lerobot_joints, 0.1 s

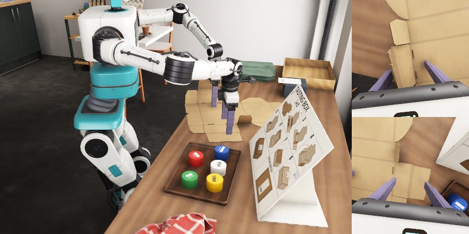R joints 85 43 -100 89 90 -73 48, 504 -207 49, 1 10 -99, -3 -99 -10, 100. L joints 95 17 -120 82 98 -65 60, 498 106 18, 1 6 -100, -4 -100 -6, 99. Torso joints 351. Base. Camera 224 -1336 685, 5 88 -47, 100 -7 -1
{"right_j1.pos": 85.4, "right_j2.pos": 42.5, "right_j3.pos": -99.7, "right_j4.pos": 89.5, "right_j5.pos": 90.4, "right_j6.pos": -72.5, "right_j7.pos": 48.1, "right_grip.pos": 78, "left_j1.pos": 94.8, "left_j2.pos": 17.0, "left_j3.pos": -120.1, "left_j4.pos": 81.6, "left_j5.pos": 97.6, "left_j6.pos": -65.3, "left_j7.pos": 59.8, "left_grip.pos": 77, "t1.pos": 350.7, "forward.pos": 0.0, "left.pos": 0.0, "turn_left.pos": 0.0}

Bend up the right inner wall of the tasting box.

{"right_j1.pos": 84.3, "right_j2.pos": 44.6, "right_j3.pos": -101.1, "right_j4.pos": 90.9, "right_j5.pos": 87.9, "right_j6.pos": -72.9, "right_j7.pos": 48.2, "right_grip.pos": 78, "left_j1.pos": 92.7, "left_j2.pos": 14.8, "left_j3.pos": -121.5, "left_j4.pos": 79.3, "left_j5.pos": 96.4, "left_j6.pos": -64.6, "left_j7.pos": 60.6, "left_grip.pos": 78, "t1.pos": 360.7, "forward.pos": 0.0, "left.pos": 0.0, "turn_left.pos": 0.0}
